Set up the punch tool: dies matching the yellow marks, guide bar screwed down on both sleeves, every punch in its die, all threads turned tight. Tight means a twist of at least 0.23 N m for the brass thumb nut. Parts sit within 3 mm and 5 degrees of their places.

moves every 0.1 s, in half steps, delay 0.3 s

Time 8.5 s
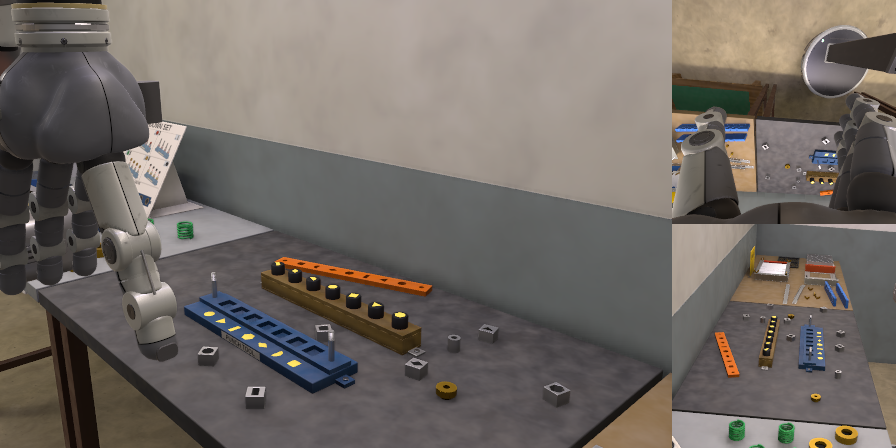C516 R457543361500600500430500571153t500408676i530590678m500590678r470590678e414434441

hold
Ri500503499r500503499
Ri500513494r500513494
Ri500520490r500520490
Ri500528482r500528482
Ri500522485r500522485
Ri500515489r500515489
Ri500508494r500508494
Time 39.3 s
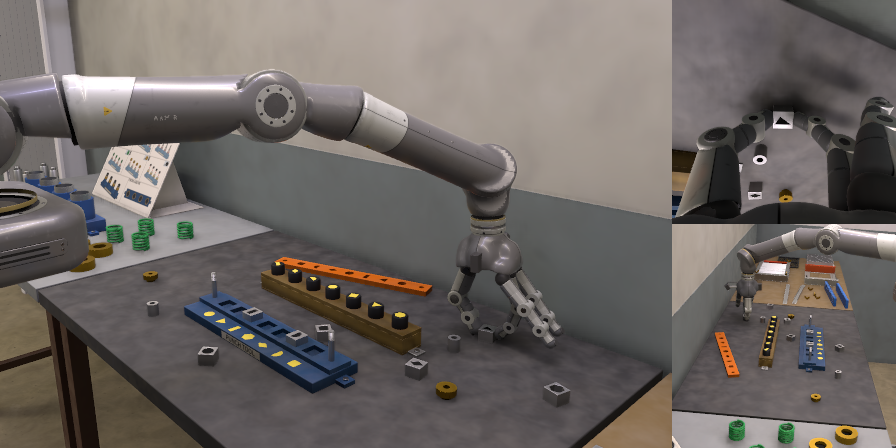C516 R571623513506600495583492445022t500475675i530611668m500520677r470614666e477523488

Rr500496503
Rr500494503
R500496500
R498484499500504500500i500504497r500501499
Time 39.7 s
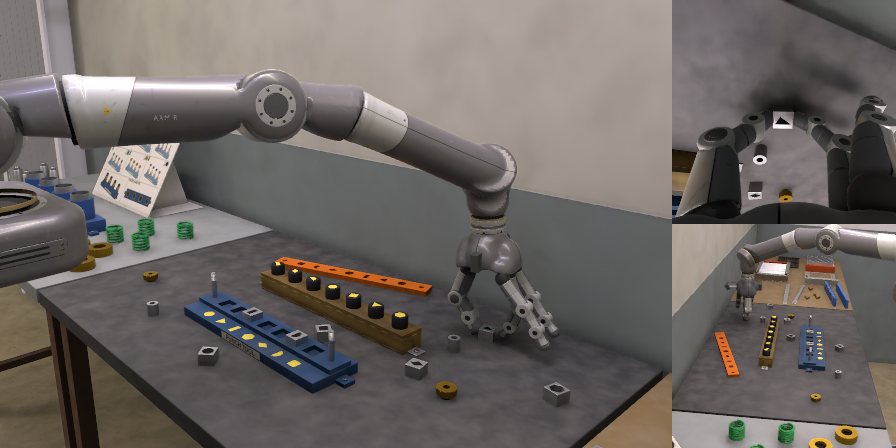C516 R571623513506600495583492445022t500475675i530604673m500520677r470606671e477523488

R496466500500510500500
R483452503500518500500
R464442506500526500500
R444444508500532500500
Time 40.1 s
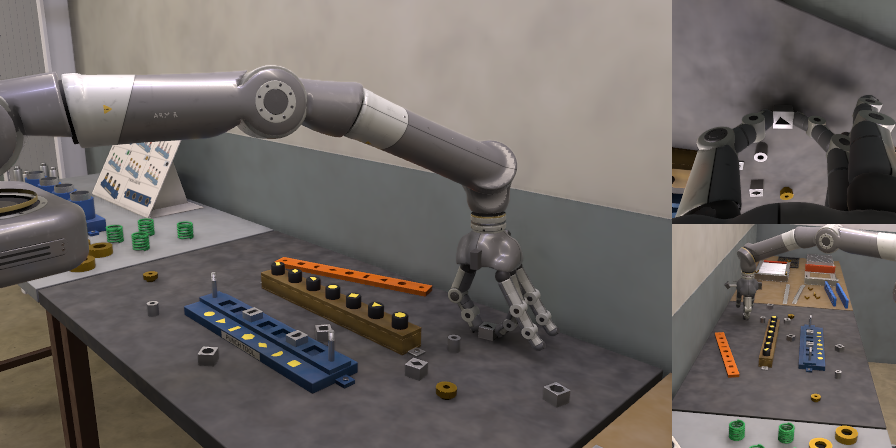C516 R570618513506600495580492440022t500475675i530602674m500520677r470601674e476519489

R428458510499536502500
R419474510499536502500
R415486510499536502500
R412492511499536502500
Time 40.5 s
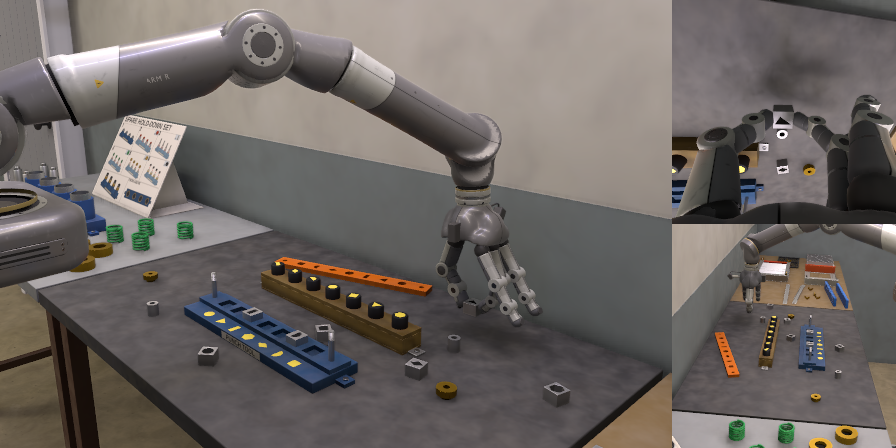C516 R559609514505600494565492425022t500475675i530602674m500520677r470603674e470497493

R414494512499534502500
R414494512499534502500
R414496512499536502500e456454520
R414496512499536502500e457458518
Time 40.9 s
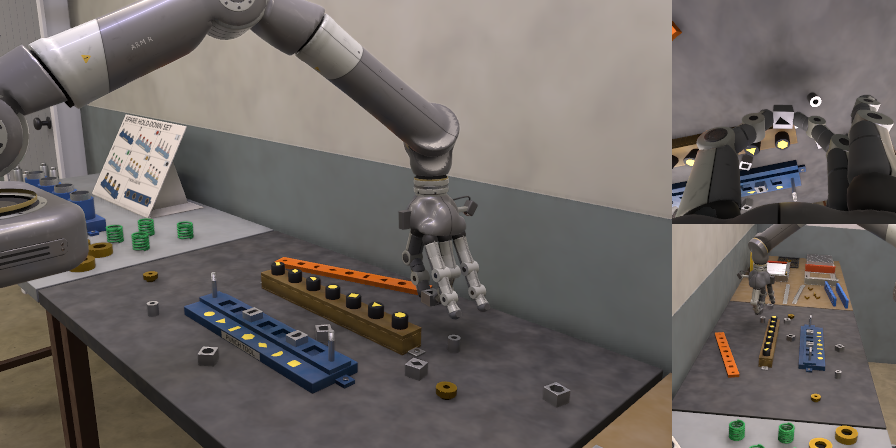C516 R540606517503600493542492410022t500475675i530602674m500520677r470603674e460481499

R414496512499536502500e453462521
R414496512499534502500e453464521
R414496512499534502500
R414496512499536502500
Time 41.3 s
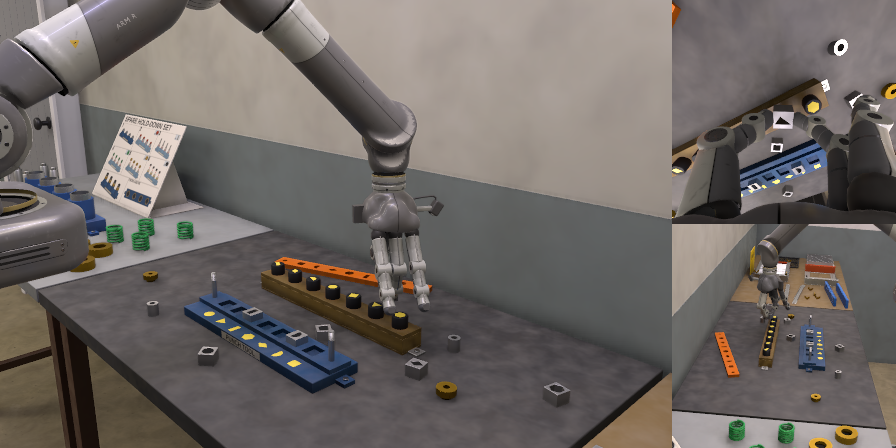C516 R521606519501600493516493402022t500475675i530602674m500520677r470603674e449471503

R415496510499536502500
R416496513500534500500
R414496512500534500500
R414496512499534502500
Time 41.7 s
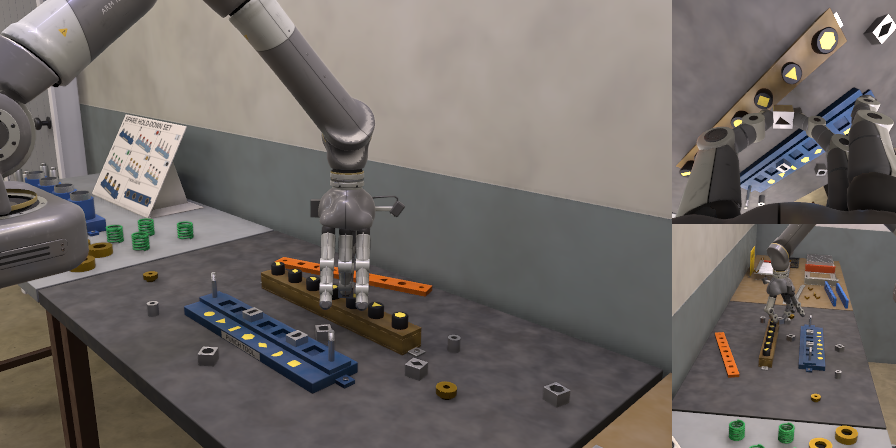C516 R499605522498600493485493401022t500475675i530602674m500520677r470603674e438463507

R415496510499536502500
R414496512499536502500
R415498510499534502500
R416506513499534502500
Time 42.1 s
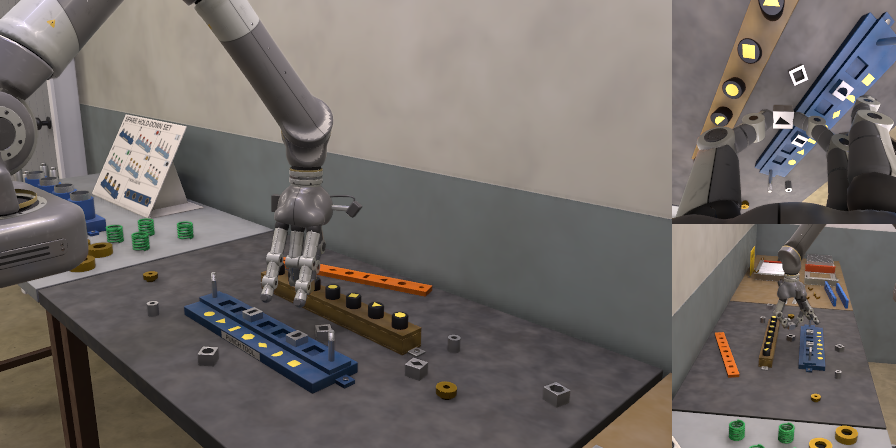C516 R482604525497600494462493408022t500475675i530602674m500520677r470603674e427457510

R416516511499534502500
R428526510500532500500e475498511
R447538505500528500500e494510515
R471538502499520502500t500513495m500483494
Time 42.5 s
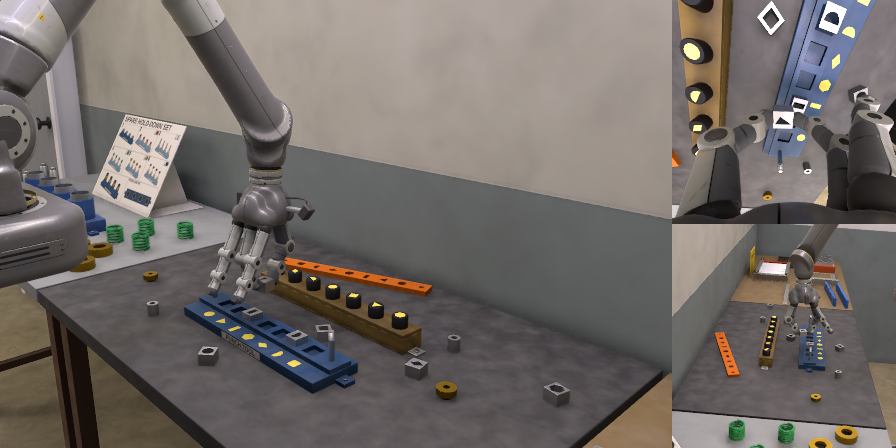C516 R461607527495600495436492423022t500475675i530602674m500520677r470603674e416454513

R488528501499510502500
R497516501
R500508500502500501500
R501504498
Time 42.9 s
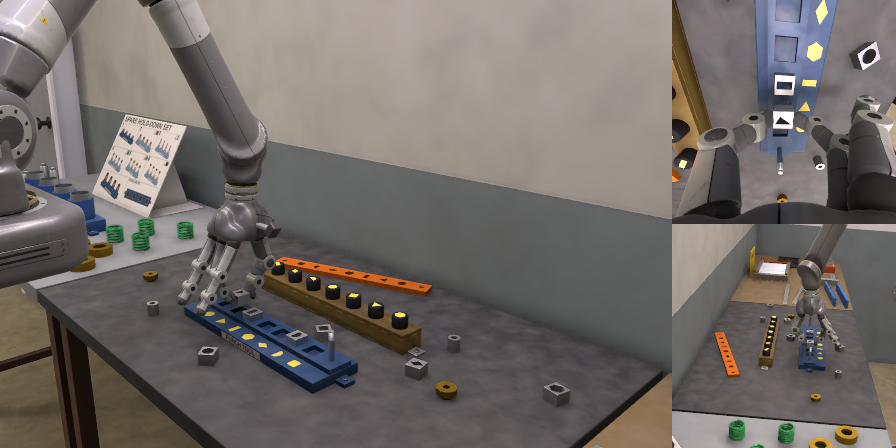C516 R456613528494600495427492432022t500475675i530602674m500521677r470603674e416457517

R501502498
R500502500
hold
hold
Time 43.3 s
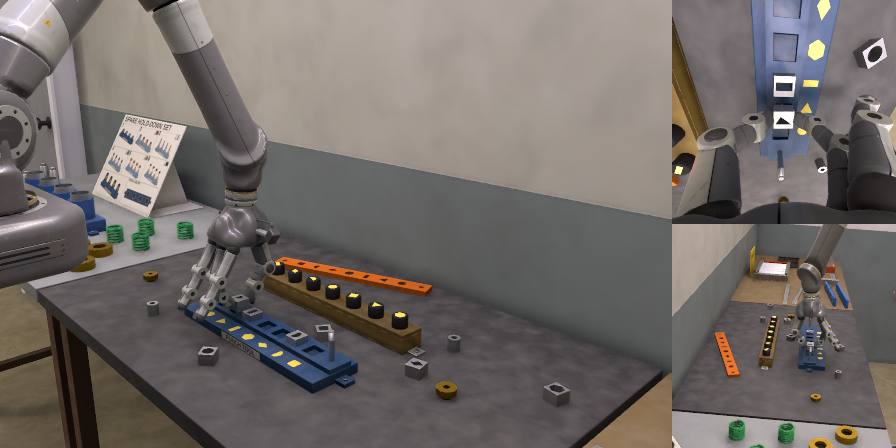C516 R456615528493600496427492432022t500476675i530602674m500521678r470603674e417458517

hold
R499500502503502499500
hold
R500502500503502499500
R500504500
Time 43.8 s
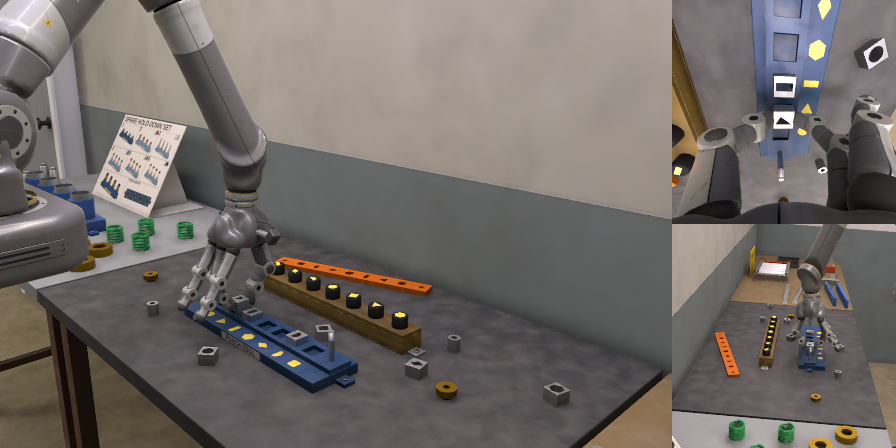C516 R456615528494600496427493432022t500476675i530602674m500521678r470603674e418458517

R501506498
R501506498
hold
hold
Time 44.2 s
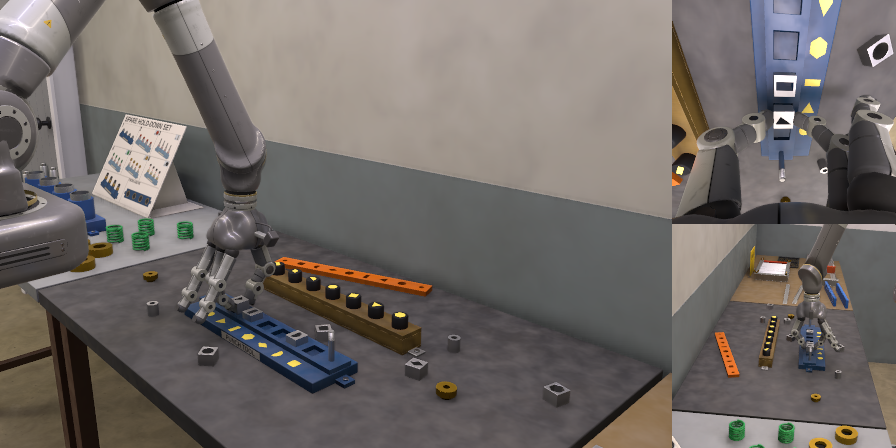C516 R456616528494600498426494433022t500476675i530602674m500521678r470603674e419458516

hold
Rt500506498i500503498m500491497r500503498
Rt500501500i500501500m500499500r500501500
Rt500498500m500501500
Rt500497500m500502500
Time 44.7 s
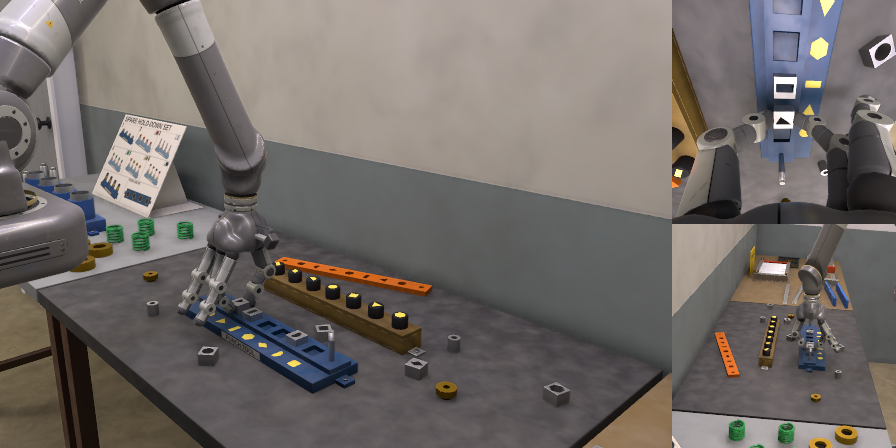C516 R456617528494600498426494433022t500476675i530601674m500521678r470603674e419459516

R500500500t500497500m500502500
Rm500503500
Ri500506496m500503500r500506496
Ri500513491m500503500r500513491
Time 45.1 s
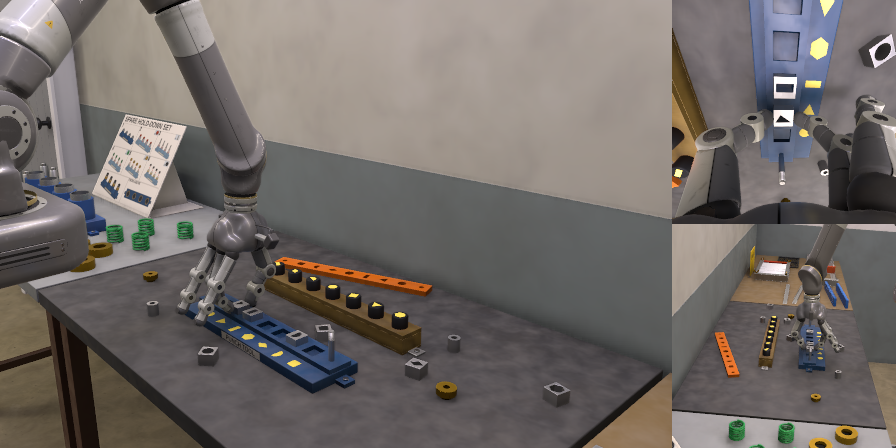C516 R456617528494600498426494433028t500473675i530602674m500524678r470603673e419459516

Ri500512492r500516488
Rt500499501i500512491r500514489
Ri500511491r500510492
Ri500506495r500506495
Rt500499500i500509492r500504497
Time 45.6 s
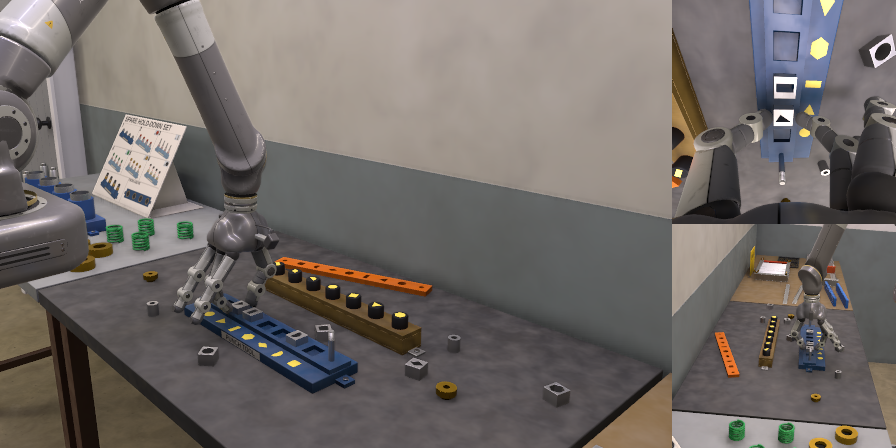C516 R456617528494600498426494433032t500472675i530614666m500527678r470616664e419459517

R500496500i500508493
R500492500i500505496r500502498
R508486497501492503500i500505496r500501499
R521480492503482503500i500502498
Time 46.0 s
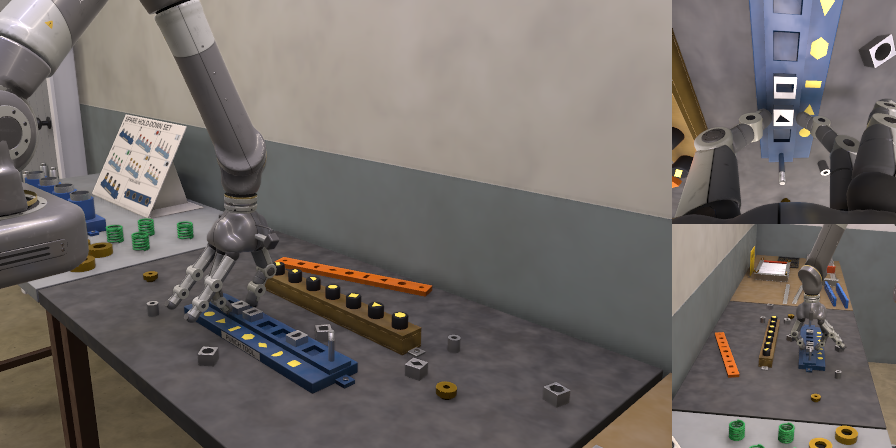C516 R456617528494600498426494433033t500471676i530620661m500527678r470623658e419459516

R537480486504474506500t500496500m500504500
R548482482506468507500i500501499
R553486480505464509500m500504500
R554488478505464509500
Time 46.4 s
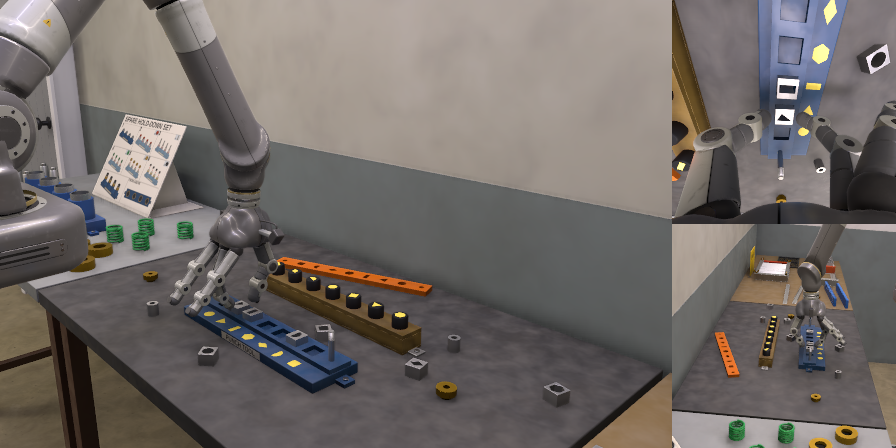C516 R459613527493600498433494426034t500470676i530624658m500527678r470625657e422457513

R555488481505464509500
R555490481503464508500
R555492481502464510500
R554492482502464510500
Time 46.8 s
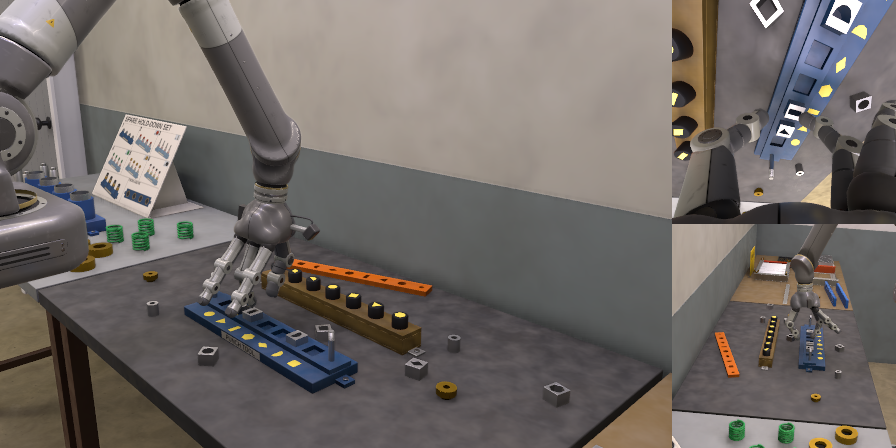C516 R470610523487599499456493411042t500467676i530623659m500531678r470625657e432458506

R555494481502464510500
R555496481500464509500
R555502481500464509500
R554508482500466509500
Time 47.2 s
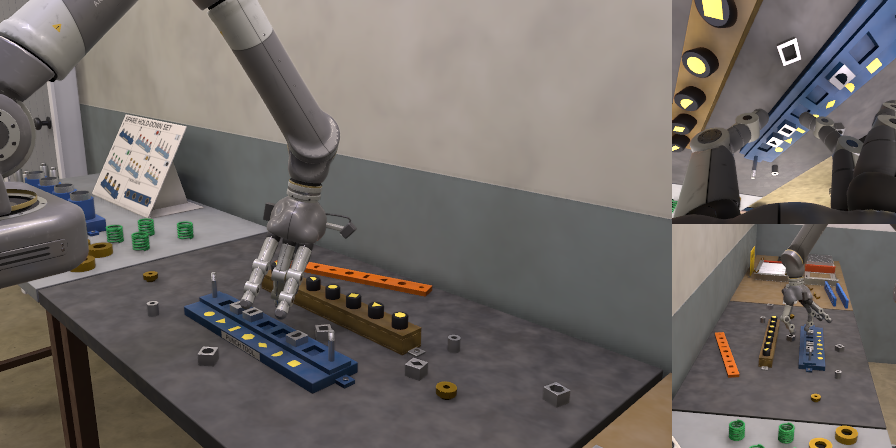C516 R484608518479598496487493401042t500466676i530623659m500531678r470625657e441462503

R542516484499472508500
R526522492499480506500
R511520496499490502500
R503510499500496500500
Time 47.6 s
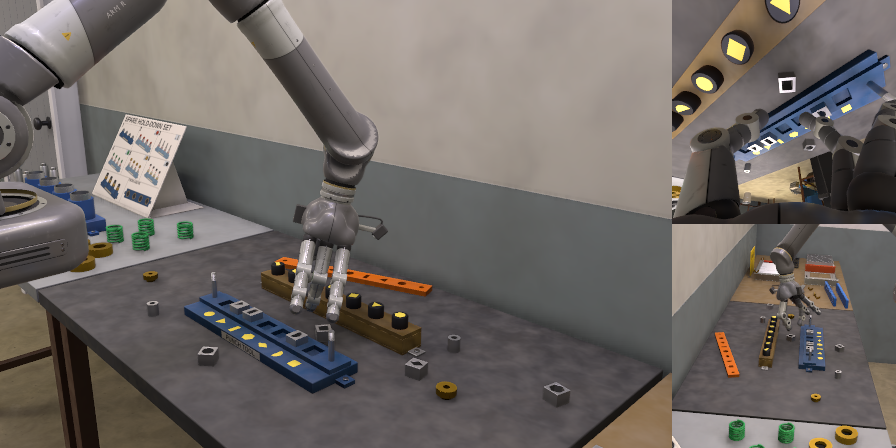C516 R494609514475596490511493401042t500466676i530623659m500532678r470625657e450470501

R500502500
hold
hold
R500500500
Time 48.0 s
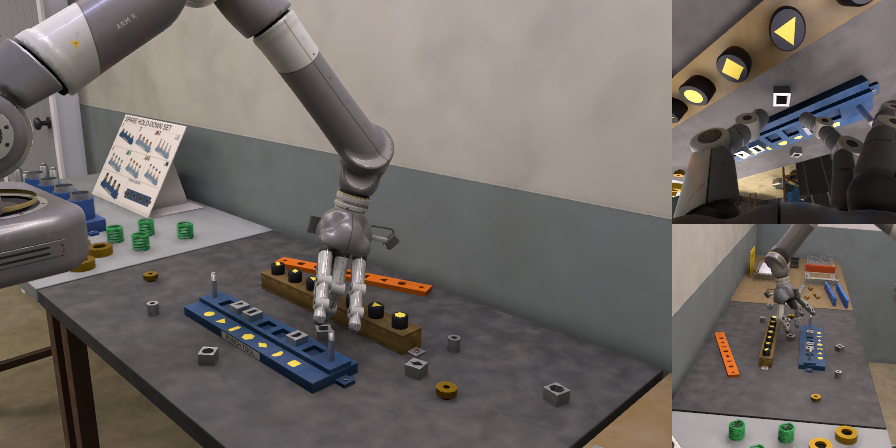C516 R496612513473596488518493402042t500466676i530623659m500532678r470625657e452473502

hold
R500504500
R502510501498500499500
R504520502496500498500
R504534502495500498500e511524509
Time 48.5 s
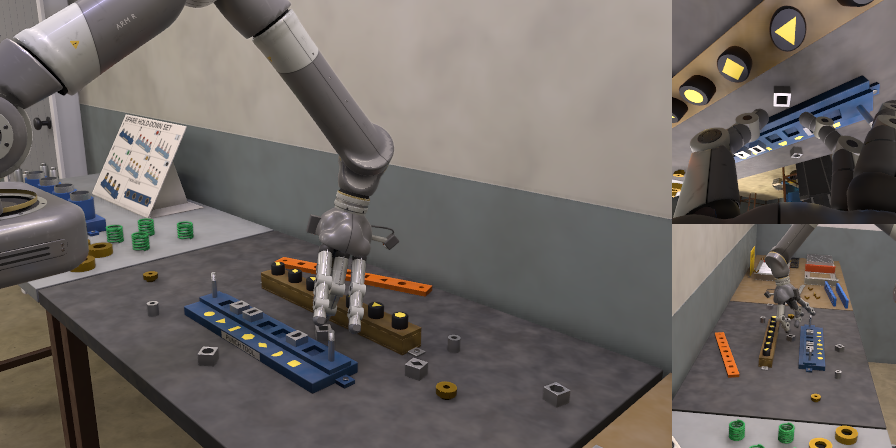C516 R496613513473596488518493402042t500466676i530623659m500532678r470625657e452473502

R502540501e513528510
R502536501498500499500e510526511
R502524501t500509500m500491500
R500514500t500502499m500497499
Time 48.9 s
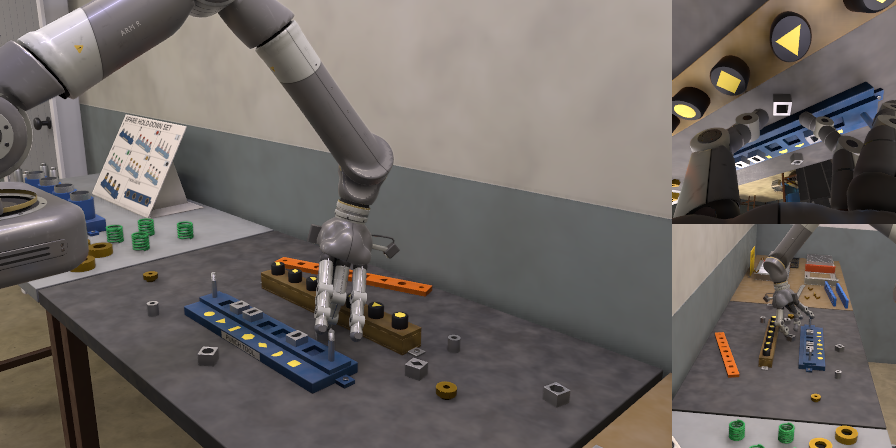C516 R497620513474595485518489402042t500466676i530623659m500532678r470625657e454478504

R500506500t500506498i500499500m500491497r500497502
Rt500505500i500502498m500495500r500500499
Rt500504501m500497501r500501499
Rm500498501
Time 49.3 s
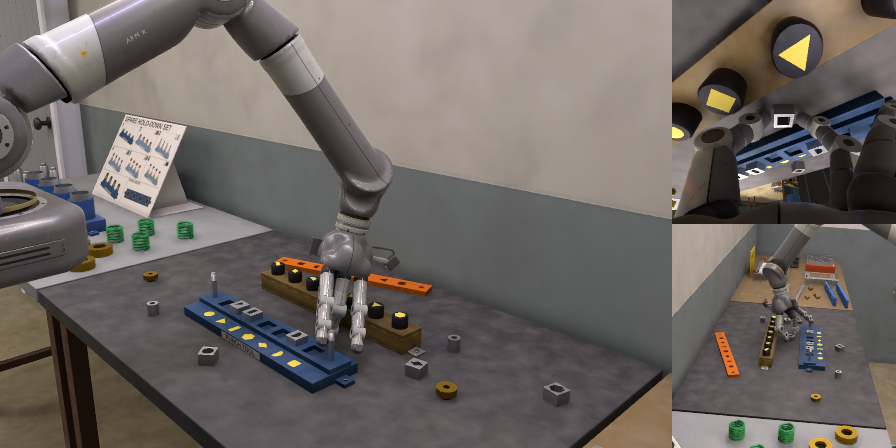C516 R497623513475596485518489402032t500471675i530622659m500526677r470624658e455480505

Rt500504500m500496500
Rt500501500i500503497m500498500
Rt500506498i500501499m500491497r500496503
Rt500510496i500497503m500484494r500493506
Rt500513495i500493505m500480492r500493506
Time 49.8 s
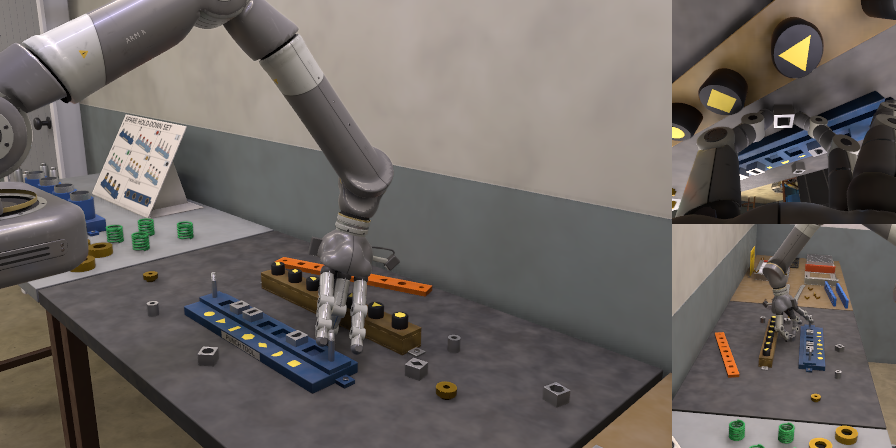C516 R497623514475596485518490402025t500474676i530622660m500523678r470625656e455480505

R498500499t500507498i500491507m500490497r500492506
R498496499t500505499i500492506m500493498r500492506
R500486500i500492505r500492506
R500470500i500492505r500492505
R500446496i500493504r500492505
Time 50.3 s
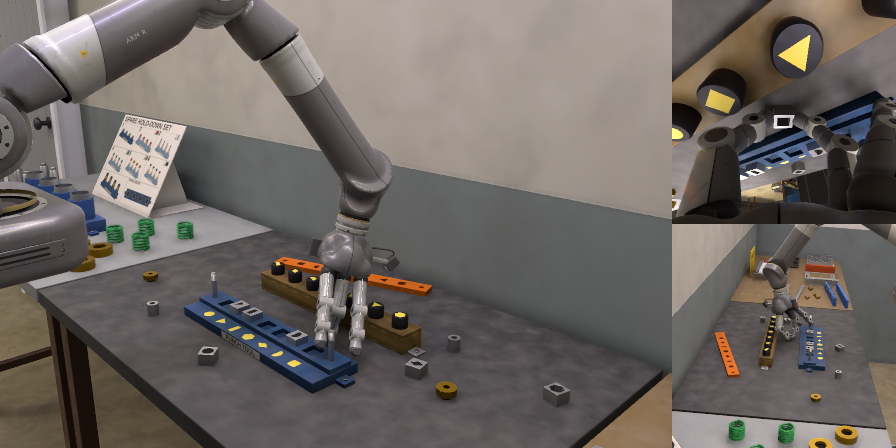C516 R497623513475596485518489402023t500475675i530614666m500521678r470616664e455480505

R498422490t500506498i500492504m500491497r500492505
R496416474t500507497m500489496r500492505
R493428451500502500500t500509497i500494503m500487495r500492505
R493456438499520502500t500510497i500494503m500485495r500493503
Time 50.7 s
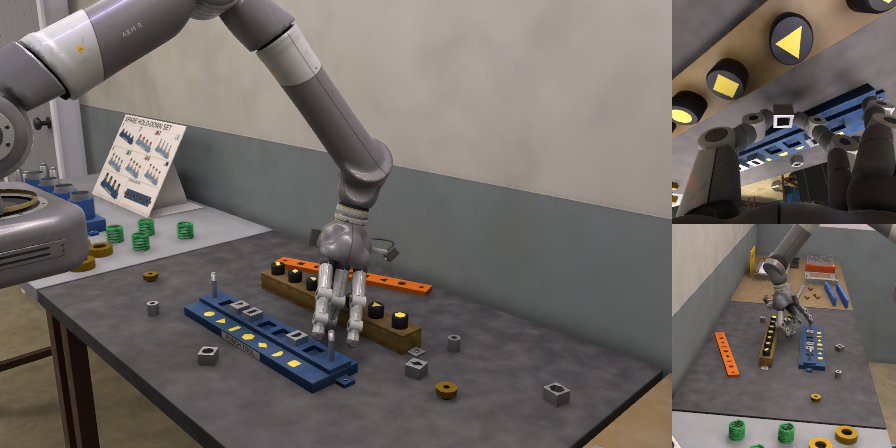C516 R497614513475596485518489402024t500475676i530605671m500521678r470607670e451472503

R495488443499544502500t500511496m500483494
R495512452499560502500t500512496i500496502m500482493r500497501
R494520454499566502500r500498501
R494524456499566502500m500482493e522502470
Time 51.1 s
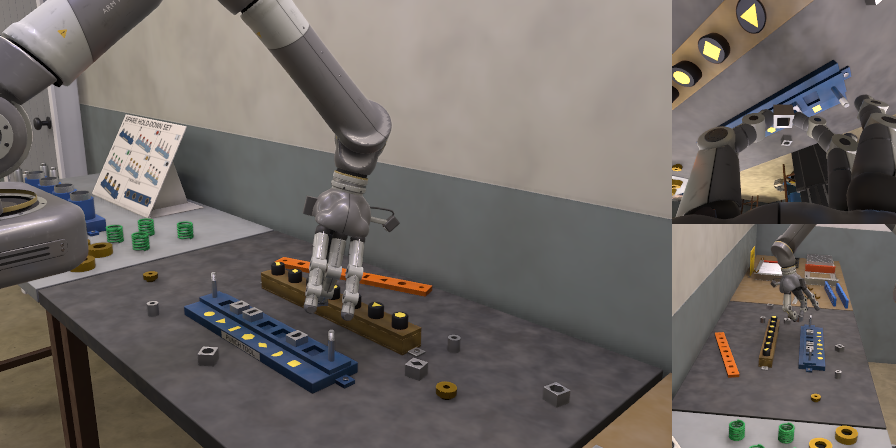C516 R495601502474596488507489401023t500475675i530598675m500521677r470598675e448463496

R495526458500566500500
R497530463500562500500
R495534472500558500500
R497530483500544500500
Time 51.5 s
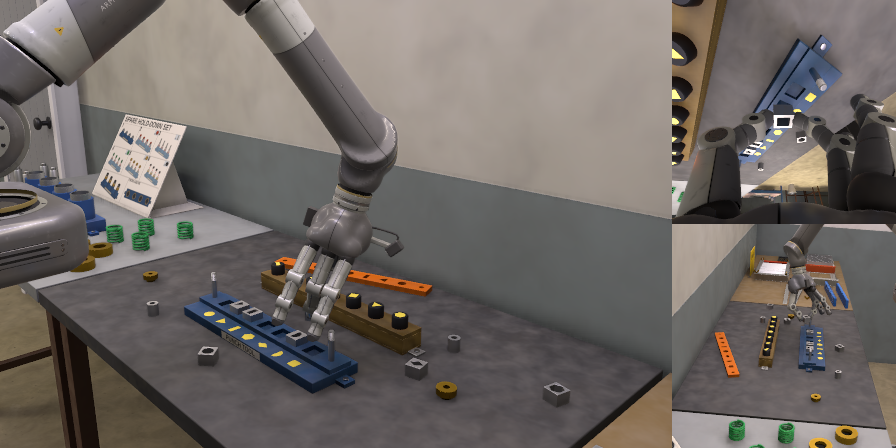C516 R494606493470595502458489410022t500475675i530595676m500521677r470595676e452464490

R498520490500520500500
R501512498
R499510502
hold
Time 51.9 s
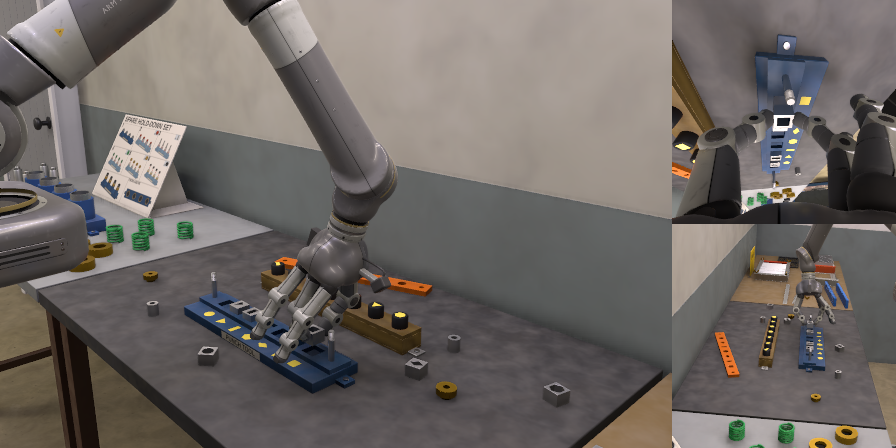C516 R493613488473595513428489432022t500475675i530595676m500521677r470595676e456467487

R500502500
R500500500501500498500
hold
hold
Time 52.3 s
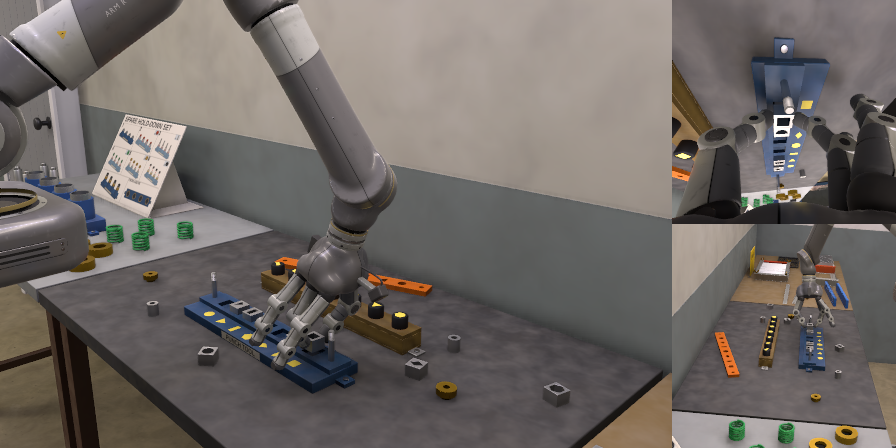C516 R493615488473595513428489432022t500475675i530595676m500521677r470595676e456468488

hold
R499500497500498500500
R499502497
R498504499
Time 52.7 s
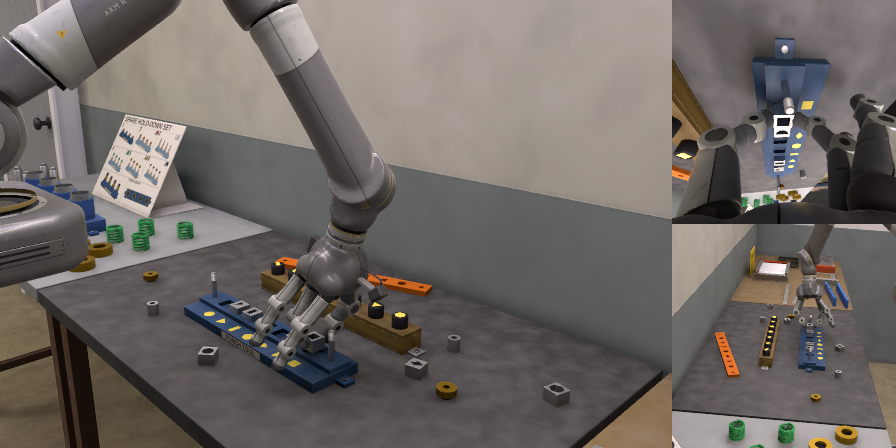C516 R494615488474596513428489432022t500475675i530595676m500521677r470595676e456468487

R500504500
R500506500
hold
R500502500
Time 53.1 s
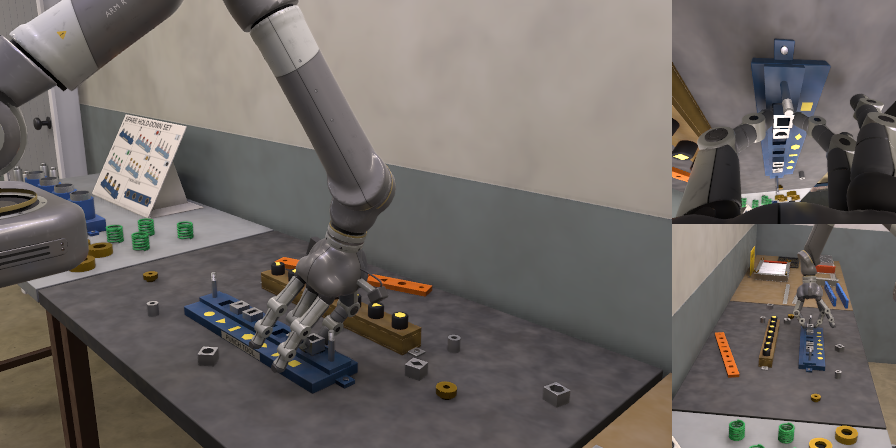C516 R493616487473596513428489431022t500475675i530595676m500521677r470595676e457468487

hold
hold
hold
Rt500506498m500491497
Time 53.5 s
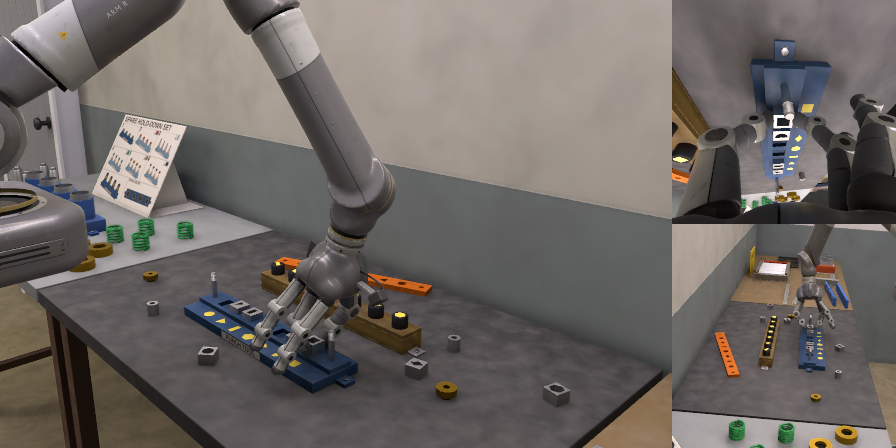C516 R493617487473596513428489431022t500475675i530595676m500521677r470595676e457469488

Rt500499500m500499500
Rt500498500m500501500
Rt500497500m500503500
Rt500497500m500503500
hold
Rt500499500i500511494m500503500r500511494
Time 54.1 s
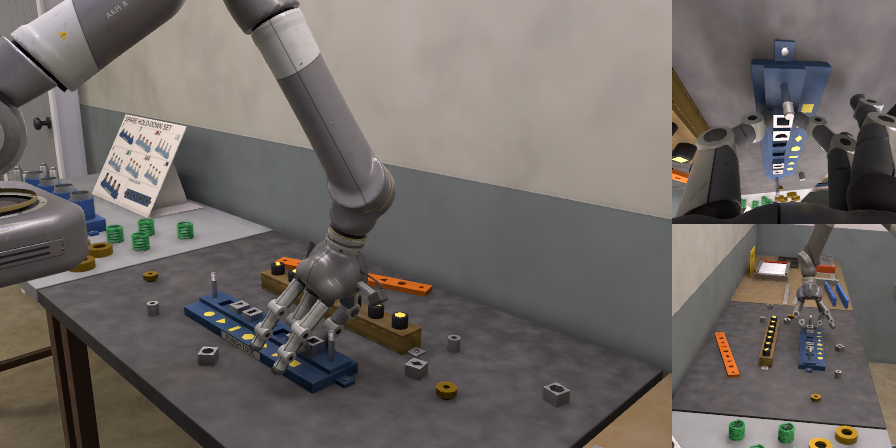C516 R493617487473596513428489431027t500473676i530595676m500523678r470595676e457469488

Ri500517491r500517491
Ri500520487m500502500r500520488
Rt500499500i500516489r500516489
Ri500513490m500501500r500514490
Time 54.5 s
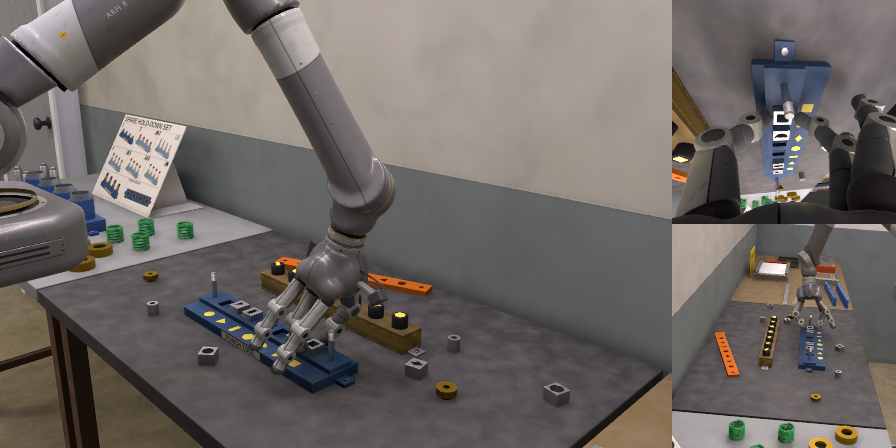C516 R493616487473596513428489431031t500471676i530603672m500526678r470603672e457469488

Ri500509493r500510492
Ri500506495
R500498500
R500490500i500502498
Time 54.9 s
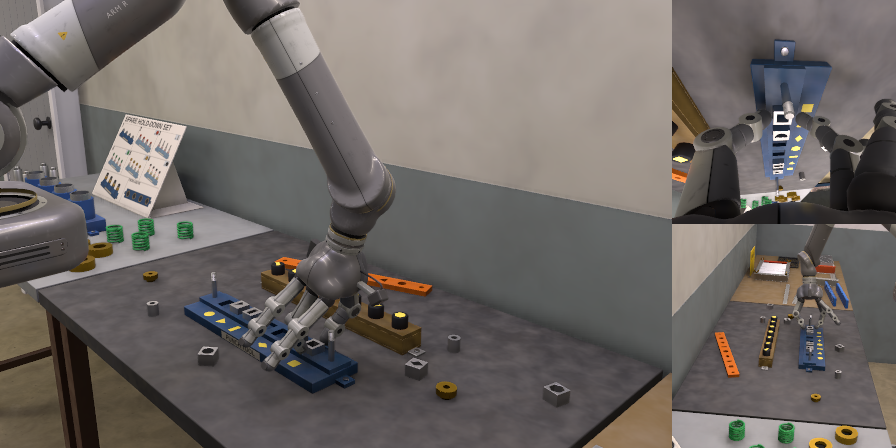C516 R493616487473596513428489431033t500470676i530621660m500527678r470622659e457469488

R503472499r500501499
R509446500
R530436496500498500500t500496500m500505500
R561442490
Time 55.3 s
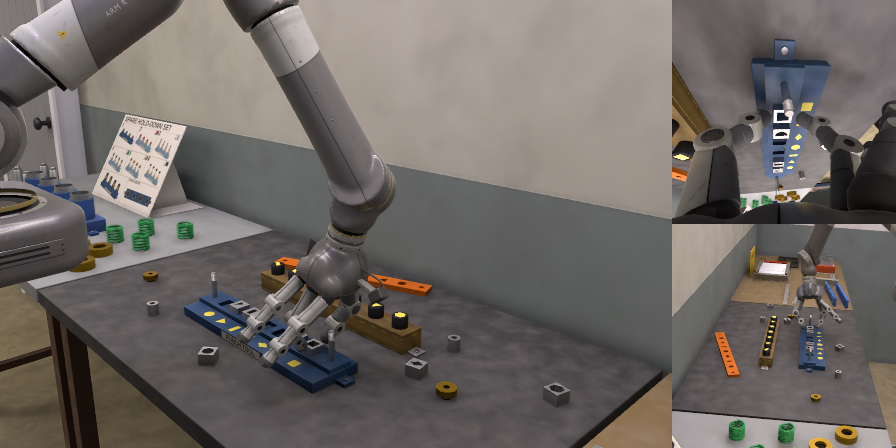C516 R494612487474596513428489431034t500470676i530624657m500527678r470624657e456467487

R585466485496494494500
R596496486492490483500
R598518487490486478500
R596530486491484476500
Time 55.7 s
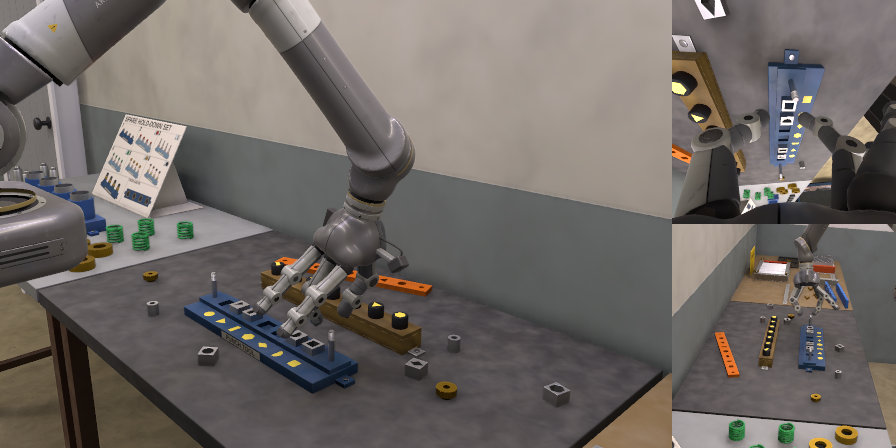C516 R506602485475596511430490430041t500467676i530624657m500531678r470625657e454465486

R592540486494484475500
R577546488493486477500
R553542493495490482500e521530498
R528534497497494488500
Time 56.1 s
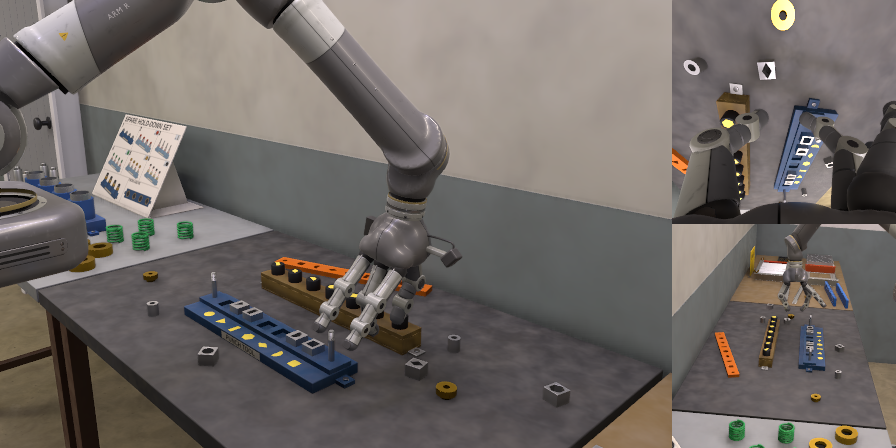C516 R527608482490599503437496423042t500466676i530624657m500532678r470625657e460473488

R511524496
R500514500
R499506502501500498500
hold
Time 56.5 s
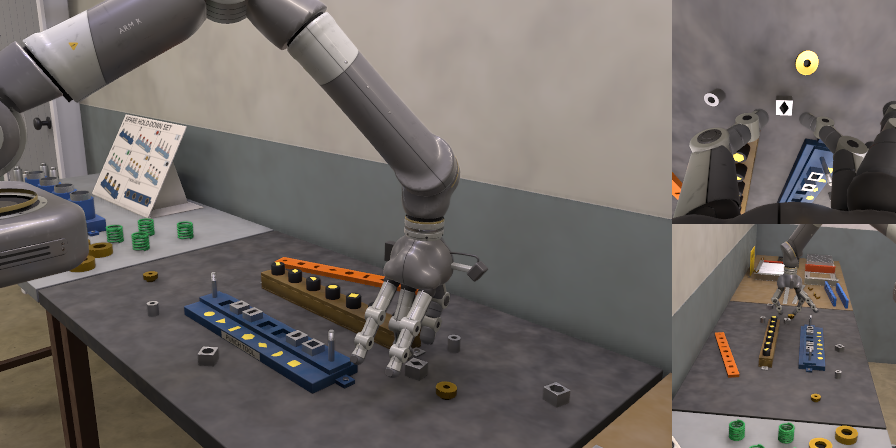C516 R535615481499600500441499419042t500466676i530624657m500532678r470625657e464479488

hold
hold
R500508500
R501516498498498499500
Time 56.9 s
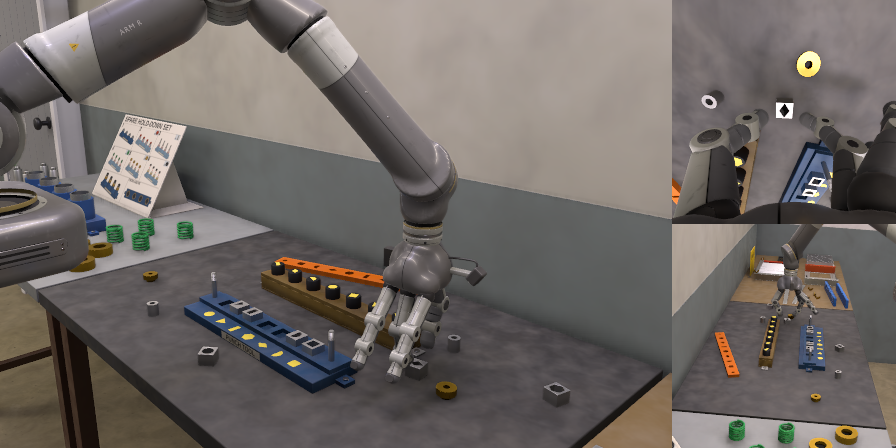C516 R535616481500600501441500419042t500466676i530624657m500532678r470625657e464479488

R501528498
R498534499t500504500m500496500
R498528499t500512500m500488500
R500514500
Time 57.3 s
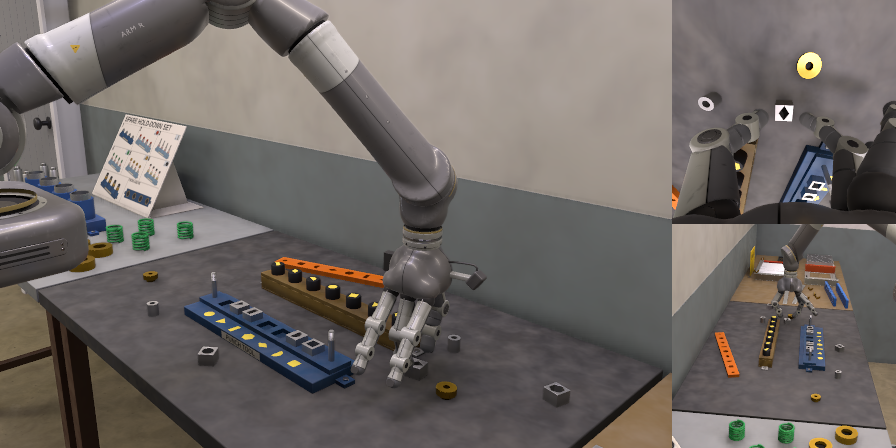C516 R535619481500600500442500419042t500466676i530624657m500532678r470625657e465481489

Rt500502499i500500501m500497499r500500501
Rt500506498i500497503m500491497r500496504
Rt500510496i500493506m500484494r500493506
Rt500514496i500493506m500480493r500491507
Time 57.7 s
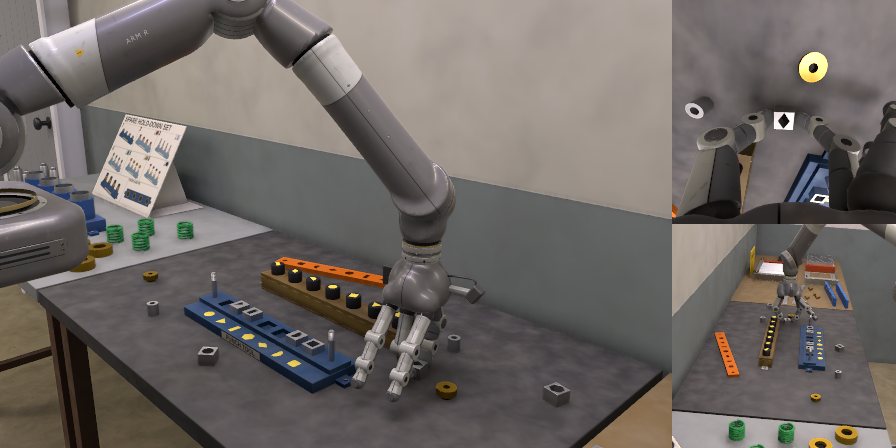C516 R535623481500600500442500419025t500475676i530625657m500523678r470625657e466483489

Ri500492506m500482494r500491507
Rt500513496i500492506r500492506
Ri500492506r500492505
Ri500492505m500481493r500492505
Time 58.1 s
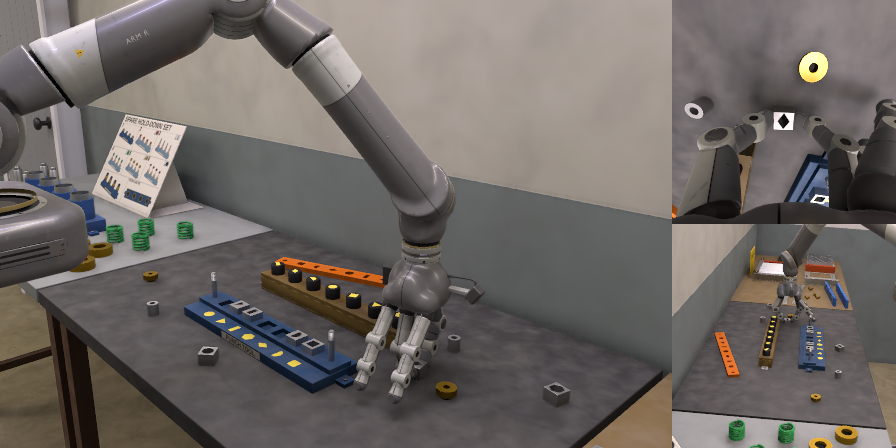C516 R535623481500600500442500419022t500476675i530618663m500521677r470616664e466483489

Ri500492505r500492505
R500496500i500492505r500492505
R500492500i500492505r500492505
R497474501i500492505r500494503
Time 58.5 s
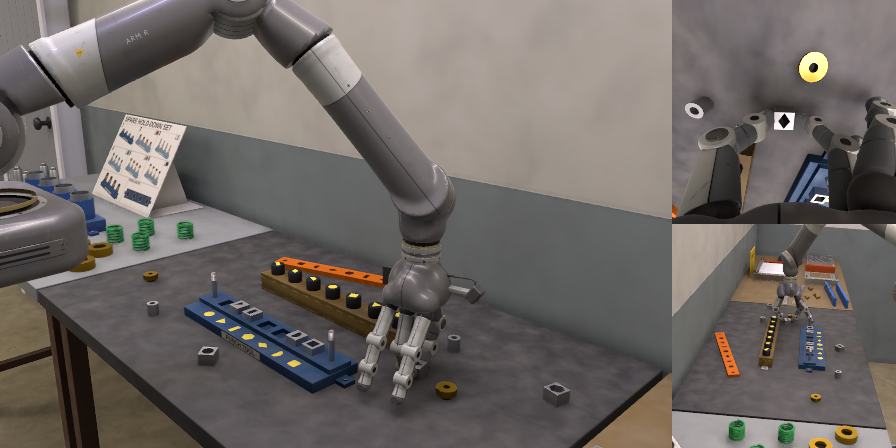C516 R535623481500600500442500419022t500476675i530607670m500522677r470606671e466483489

R489456504500504500500
R466440513500506500500
R441434524500508500500i500499500r500497501
R421446535500508500500
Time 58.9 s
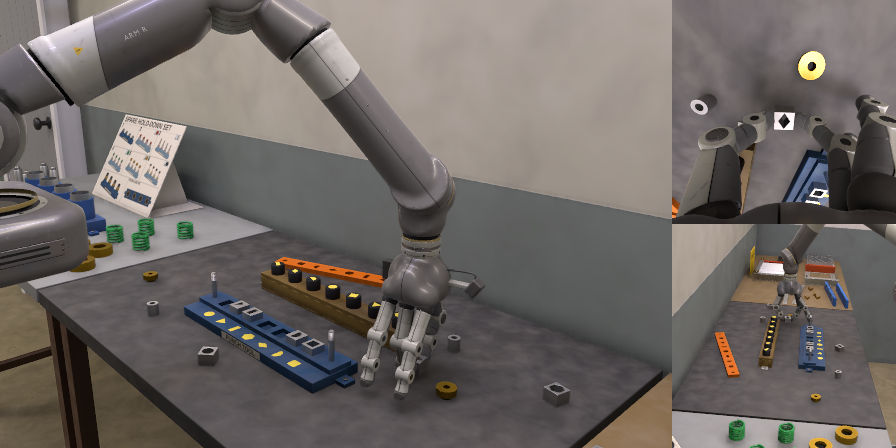C516 R534618481500600500441500420022t500476675i530599675m500522677r470599675e464479489

R406466539499508502500
R401482541498508504500i500498500r500498501
R401490541499510502500
R401494541499510502500i500497501
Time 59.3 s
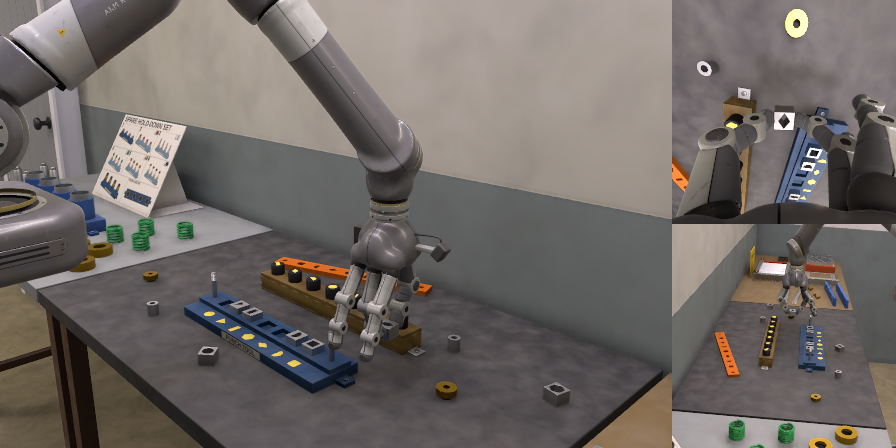C516 R515606489500600500435500424022t500476675i530598675m500522677r470596676e451465494

R399494540499508502500e444466517
R401502541499508502500e449472517
R406514539499508502500e458484521
R427530531498508504500e479502522
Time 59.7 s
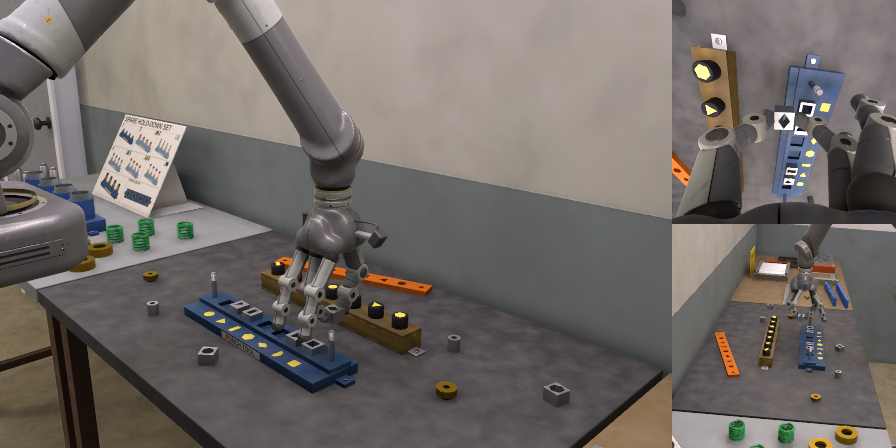C516 R495605497500600500431500428022t500476675i530595676m500522677r470595676e437456498

R452542520499506502500
R476536509
R492522503
R500512500
